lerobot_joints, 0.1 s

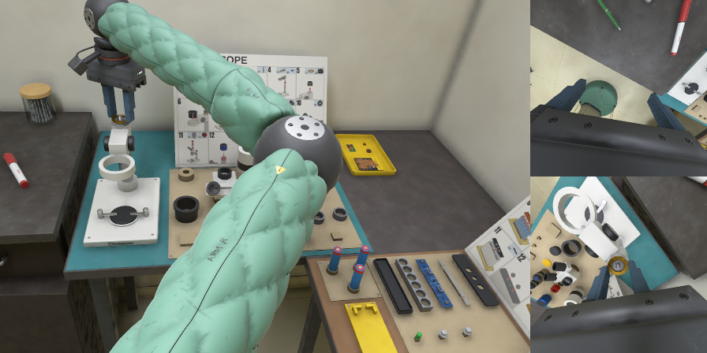R joints 97 24 -88 75 95 -96 -112, 927 -57 212, 0 0 -100, 28 96 0, 34. L joints 90 53 -71 117 -82 106 -85, 671 239 255, 0 0 -100, 50 -87 0, 110. Torso joints 563. Camera 117 -381 680, 81 0 -59, 7 -99 10
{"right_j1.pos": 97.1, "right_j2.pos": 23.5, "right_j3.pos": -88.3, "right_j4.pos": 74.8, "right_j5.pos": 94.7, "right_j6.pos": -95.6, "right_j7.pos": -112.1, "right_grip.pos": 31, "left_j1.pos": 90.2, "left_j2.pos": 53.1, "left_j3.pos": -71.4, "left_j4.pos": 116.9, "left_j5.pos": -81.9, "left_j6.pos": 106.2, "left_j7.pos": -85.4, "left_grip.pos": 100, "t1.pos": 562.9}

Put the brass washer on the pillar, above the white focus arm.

{"right_j1.pos": 96.9, "right_j2.pos": 23.6, "right_j3.pos": -88.3, "right_j4.pos": 74.9, "right_j5.pos": 94.5, "right_j6.pos": -95.4, "right_j7.pos": -112.1, "right_grip.pos": 25, "left_j1.pos": 90.2, "left_j2.pos": 53.1, "left_j3.pos": -71.4, "left_j4.pos": 116.9, "left_j5.pos": -81.9, "left_j6.pos": 106.2, "left_j7.pos": -85.4, "left_grip.pos": 100, "t1.pos": 563.0}
